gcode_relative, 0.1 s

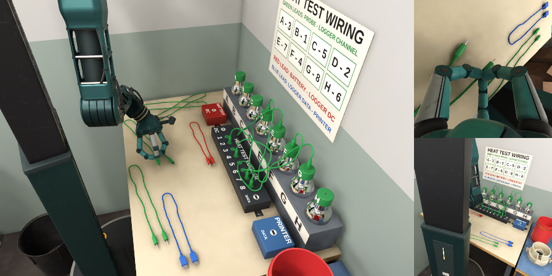R 184 0 36, -8 -61 -79, -91 -27 30, 1, tips 0 -10 137, 5 3 134, -9 5 137. Base. Camera -55 -745 797, 39 65 -65, 86 -51 1

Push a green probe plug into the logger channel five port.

G91 G1 X-0.1 Y-0.4 Z0.9 A0.0 B0.0 C0.0 S2.4
